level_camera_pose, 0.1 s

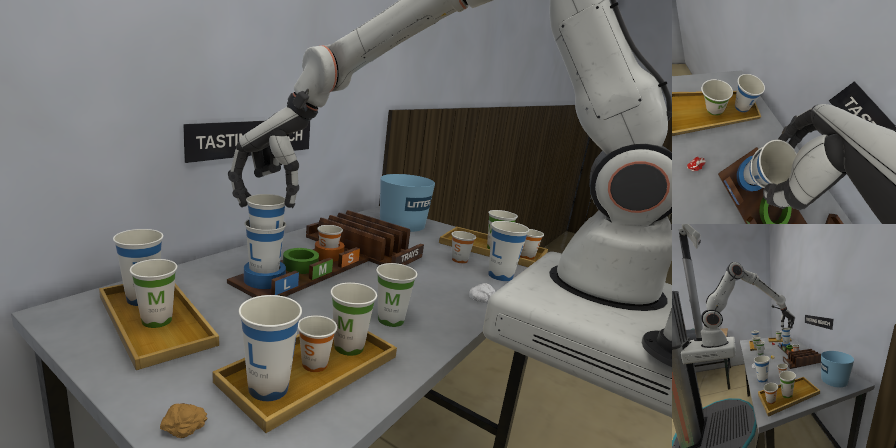R -130 267 953, 9 100 -4, -96 9 27, 78, tips 21 15 177, 34 115 178, 9 113 178, -14 58 86, -30 57 78. Base. Camera 1271, 2 31 95, 100 -7 0
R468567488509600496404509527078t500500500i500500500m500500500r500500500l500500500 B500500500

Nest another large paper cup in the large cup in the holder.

R468573488508600497404509527063t500503500i500499500m500498500l501500500
